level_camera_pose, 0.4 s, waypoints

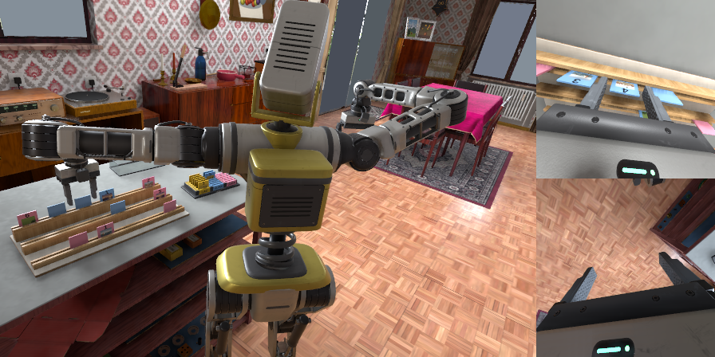R 352 414 1164, 0 100 0, -98 0 -19, 110. L -539 602 947, 0 100 0, 68 0 74, 62. Base. Camera 684, 5 44 89, 99 -10 0
R588603541500600500402500481110 L365651487500600500568500574062 B500500500

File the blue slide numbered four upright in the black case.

L365651487500600500567500574043
